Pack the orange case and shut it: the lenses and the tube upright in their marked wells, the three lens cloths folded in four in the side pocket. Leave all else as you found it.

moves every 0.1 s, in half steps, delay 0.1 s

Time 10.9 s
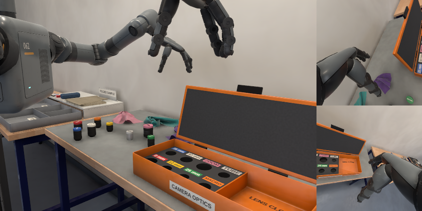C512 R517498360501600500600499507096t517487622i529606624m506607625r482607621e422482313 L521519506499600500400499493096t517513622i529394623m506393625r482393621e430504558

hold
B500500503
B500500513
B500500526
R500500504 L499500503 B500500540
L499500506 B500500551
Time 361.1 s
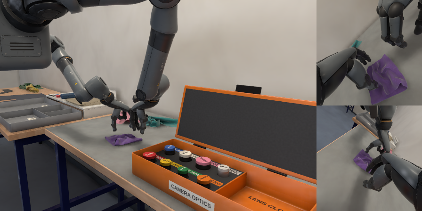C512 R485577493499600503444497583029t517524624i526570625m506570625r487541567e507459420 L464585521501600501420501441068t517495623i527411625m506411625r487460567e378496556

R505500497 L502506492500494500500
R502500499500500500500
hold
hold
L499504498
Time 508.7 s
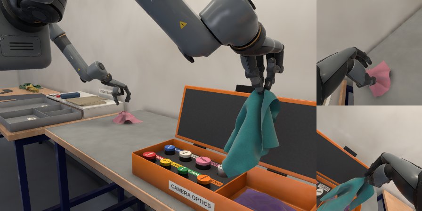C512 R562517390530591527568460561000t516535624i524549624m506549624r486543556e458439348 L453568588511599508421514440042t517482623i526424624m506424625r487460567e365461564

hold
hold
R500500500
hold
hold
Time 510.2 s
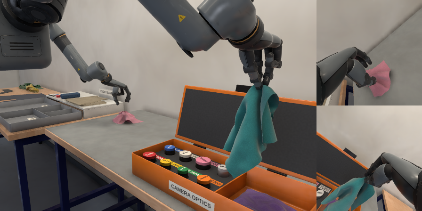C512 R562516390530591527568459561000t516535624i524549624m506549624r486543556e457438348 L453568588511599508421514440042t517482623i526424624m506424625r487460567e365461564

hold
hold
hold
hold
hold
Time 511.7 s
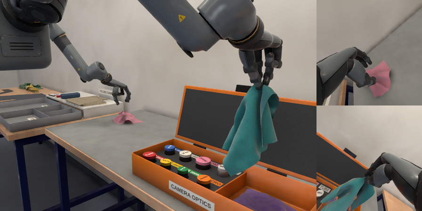C512 R562516390530591527568459561000t516535624i524549624m506549624r486543556e457438348 L453568588511599508421514440042t517482623i526424624m506424625r487460567e365461564

hold
hold
hold
hold
hold
hold
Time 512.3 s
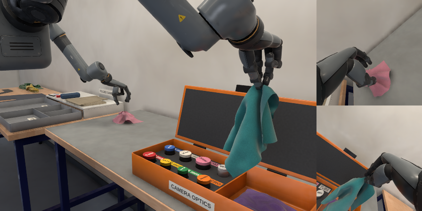C512 R562516390530591527568459561000t516535624i524549624m506549624r486543556e457438348 L453568588511599508421514440042t517482623i526424624m506424625r487460567e365461564

Re503494505
hold
Re506486510
R493500507500496500500
R485502517498492501500
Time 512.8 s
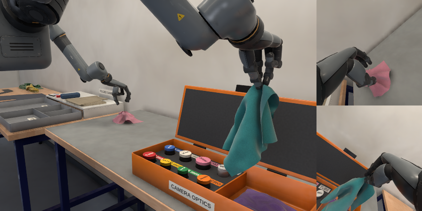C512 R561516391530591528568460562000t516535624i524549624m506549624r486543556e458436350 L453568588511599508421514440042t517482623i526424624m506424625r487460567e365461564

R474504531498486501500
R465506542498482501500
R456508554498476501500
R448510564498472501500
R444510569498470501500
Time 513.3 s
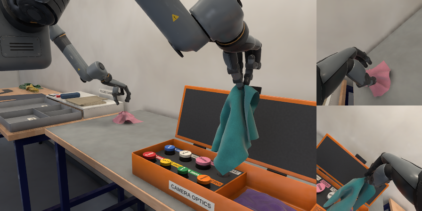C512 R553517401524592530557461572000t516535624i524549624m506549624r486543556e458434351 L453568588511599508421514440042t517482623i526424624m506424625r487460567e365461564

R444508569498472501500
R443506570498474504500
R445502571497478502500
R445502571497482502500
R444500572497482502500
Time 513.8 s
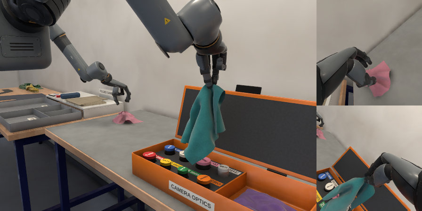C512 R536519422515593532538464585000t516535624i524549624m506549624r486543556e458432352 L453568588511599508421514440042t517482623i526424624m506424625r487460567e365461564

R445498571497482502500
R445500571497484502500
R445500571497484502500
R445498573496484500500
R445498573496484500500
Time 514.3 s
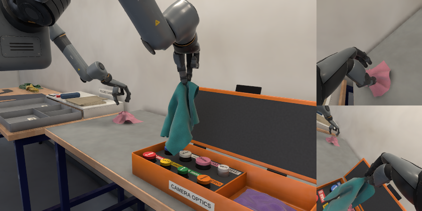C512 R522519439510595531526468591000t516535624i524549624m506549624r486543556e460432353 L453568588511599508421514440042t517482623i526424624m506424625r487460567e365461564

R444500572497484502500
R445500571497484502500
R447500572497484502500
R448500574497486502500
R453502575496490500500
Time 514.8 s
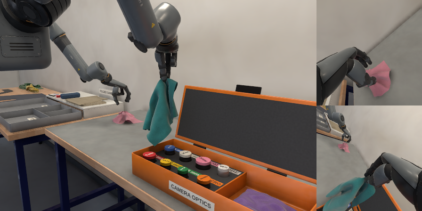C512 R506520461504596527512473595000t516535624i524549624m506549624r486543556e470435357 L453568588511599508421514440042t517482623i526424624m506424625r487460567e365461564

R463502571497498499500
R476504566500504500500
R481506562500506500500
R487508558500510500500
R494506554500514500500e545596504
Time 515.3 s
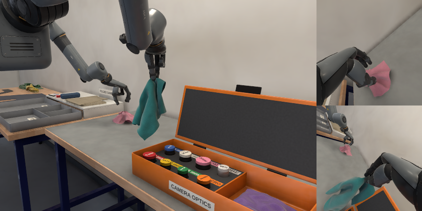C512 R499522478504597525515475596000t516535624i524549624m506549624r486543556e483446362 L453568589511599508421514440042t517482623i526424624m506424625r487460567e365461564

R497504552500514500500e541624505
R497508554500518500500
R491510575500522500500
R490516587499526498500
R487518594499526498500
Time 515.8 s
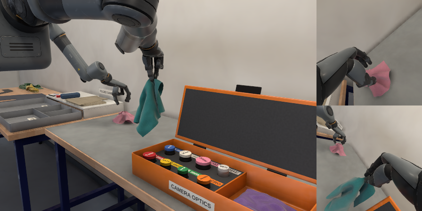C512 R498524495508597524533475591000t516535624i524549624m506549624r486543556e495484372 L454568588511599508421514441042t517482623i526424624m506424625r487460567e365461564

R487516594499526498500
R487516591500526500500
R487516591500528500500e506560620
R487516591501528497500
R489514590501526497500
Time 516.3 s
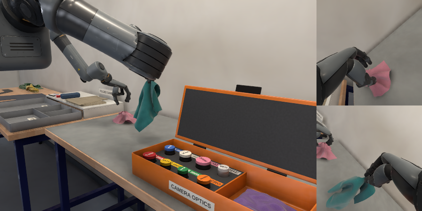C512 R495529520513597520554476580000t516535624i524549624m506549624r486543556e497505404 L453568588511599508421514440042t517482623i526424624m506424625r487460567e365461564

R491516589500526500500
R491514582500524500500
R490512570502522499500
R492510555502518499500e482500568
R497506540500512500500
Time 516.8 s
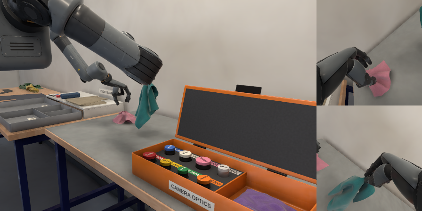C512 R493533540517597517570476567000t516535624i524549624m506549624r486543556e492510429 L453568589511599508421514440042t517482623i526424624m506424625r487460567e365461564

R499502524500506500500
hold
hold
hold
hold
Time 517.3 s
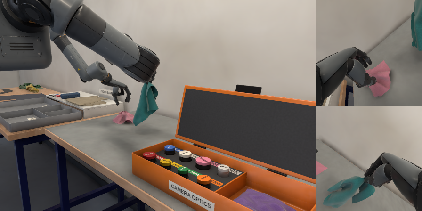C512 R493533543518597516572476565000t516535624i524549624m506549624r486543556e491509433 L453568589511599508421514440042t517482623i526424624m506424625r487460567e365461564

R500500500
hold
hold
hold
hold
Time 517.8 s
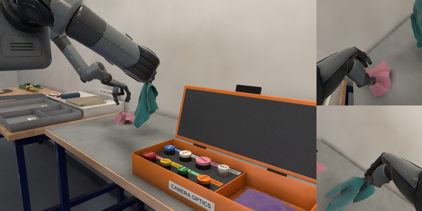C512 R493533543517597516572476565000t516535624i524549624m506549624r486543556e491509433 L453568589511599508421514440042t517482623i526424624m506424625r487460567e365461564

hold
hold
hold
hold
hold
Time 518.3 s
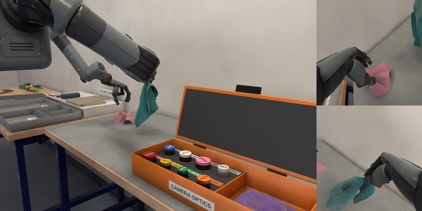C512 R493533543517597516572476565000t516535624i524549624m506549624r486543556e491509433 L453568589511599508421514440042t517482623i526424624m506424625r487460567e365461564

hold
hold
hold
hold
hold
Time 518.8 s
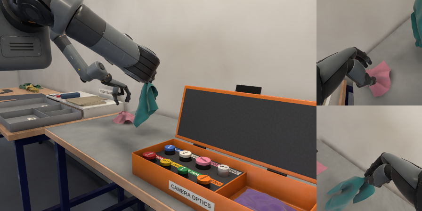C512 R493533543517597516572476565000t516535624i524549624m506549624r486543556e491509433 L453568589511599508421514440042t517482623i526424624m506424625r487460567e365461564

hold
hold
hold
hold
hold
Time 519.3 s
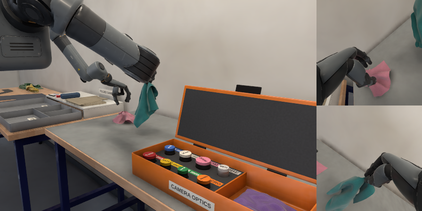C512 R493533543517597516572476565000t516535624i524549624m506549624r486543556e491509433 L453568589511599508421514440042t517482623i526424624m506424625r487460567e365461564

hold
hold
hold
hold
hold
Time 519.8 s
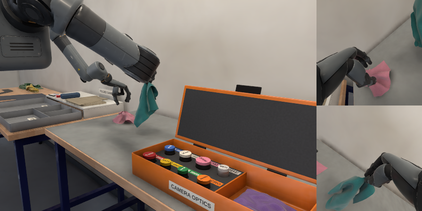C512 R493533543517597516572476565000t516535624i524549624m506549624r486543556e491509433 L453568589511599508421514440042t517482623i526424624m506424625r487460567e365461564

hold
hold
hold
hold
hold
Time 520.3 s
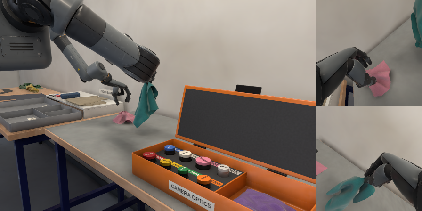C512 R493533543517597516572476565000t516535624i524549624m506549624r486543556e491509433 L453568589511599508421514440042t517482623i526424624m506424625r487460567e365461564

hold
hold
hold
hold
hold
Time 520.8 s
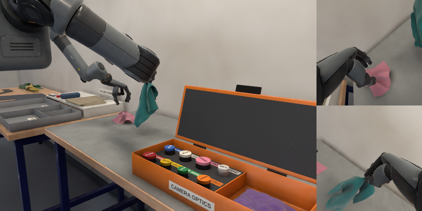C512 R493533543517597516572476565000t516535624i524549624m506549624r486543556e491509433 L453568589511599508421514440042t517482623i526424624m506424625r487460567e365461564

hold
hold
hold
hold
hold
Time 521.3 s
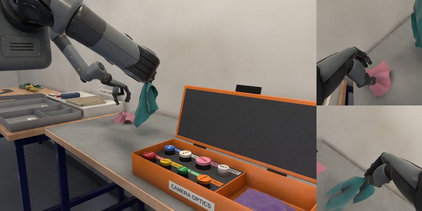C512 R493533543517597516572476565000t516535624i524549624m506549624r486543556e491509433 L453568589511599508421514440042t517482623i526424624m506424625r487460567e365461564

hold
R501502502500504500500
R500502504500510500500
R500504507498514501500
R501506509498516501500
R500508512499520503500
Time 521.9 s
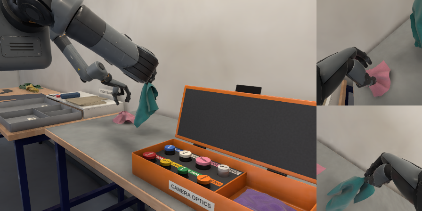C512 R493534544518597514577477560000t516535624i524549624m506549624r486543556e489510437 L453568588511599508421514440042t517482623i526424624m506424625r487460567e365461564

R501508513499524503500
R501508513499526503500
R501510513499526503500
R500510514499526503500
R500508514499526503500
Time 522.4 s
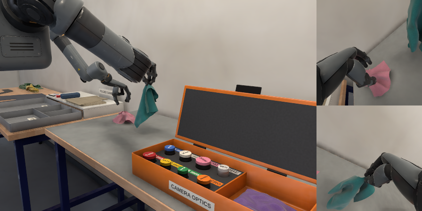C512 R494537548518598510589480541000t516536624i524549625m506549624r486543556e482510447 L453568589511599508421514440042t517482623i526424624m506424625r487460567e365461564

R501508513498526504500
R503510512498526504500
R503510515499526503500
R503510515499526503500e474484538
R501508513499526503500
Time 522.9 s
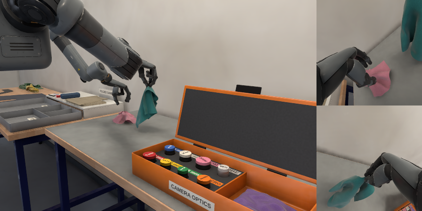C512 R494539552516599504597483518000t516536624i524549625m506549624r486543556e475508457 L453568589511599508421514440042t517482623i526424624m506424625r487460567e365461564

R501510513499526503500
R501514509499526503500
R499522503499524503500
R500536488498514501500
R497548473500506500500
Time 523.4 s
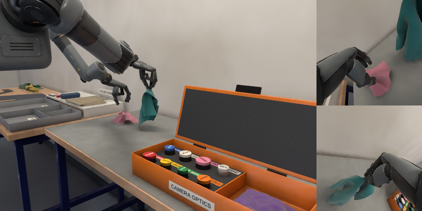C512 R494543554514599500599486497000t516536624i524549625m506549624r486543556e468505464 L453568589511599508421514440042t517482623i526424624m506424625r487460567e365461564

R497556466
R496554464
R495554463
R494552461e511530462
R495550458499500503500
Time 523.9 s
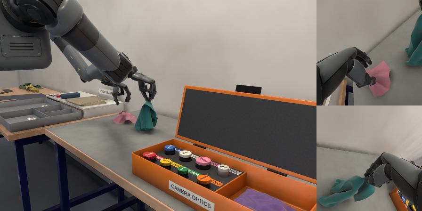C512 R493558544514599500599486494000t516536624i524549625m506549624r486543556e469515455 L453568588511599508421514441042t517482623i526424624m506424625r487460567e365461564

R494546457
R494544454499500503500
R493544452499500503500
R493542452499500503500
R493542452499500503500
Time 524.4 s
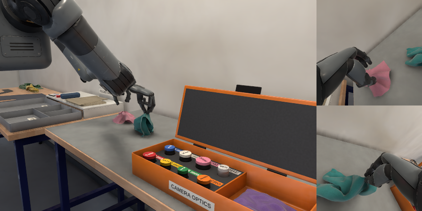C512 R492569534512599499599488495000t516536624i524549625m506549624r486543556e471522445 L453568588511599508421514440042t517482623i526424624m506424625r487460567e365461564

R495540451499500503500
R494538449499500503500
R492536446500500504500e508516450
R492534443
R492532443499500503500
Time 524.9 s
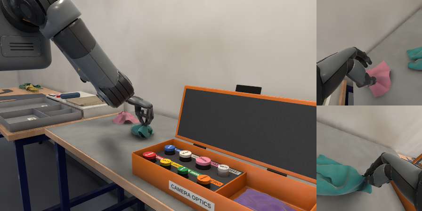C512 R490581519509600500599491495000t516536624i524549625m506549624r486543556e472528429 L453568589511599508421514440042t517482623i526424624m506424625r487460567e365461564

R492530443499500503500
R492528443500500504500
R492526443t503520493
R494520449499500503500
R494512457499500503500
